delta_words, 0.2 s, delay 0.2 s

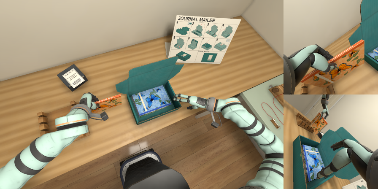R 252 583 191, -39 91 18, -83 -43 36, 81, tips 12 -10 103, 18 88 105, 4 89 105. L -149 539 167, 22 96 14, 39 4 -92, 2, tips 13 -30 104, 18 -45 105, 3 -46 104. Base. Camera 774, 8 93 37, 100 -9 0

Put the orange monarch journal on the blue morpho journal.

R right 0t500501501i500500499m500500500 L right 95 up 1 away 12 tipaway 1 close 2t505473486i498519491m501509494
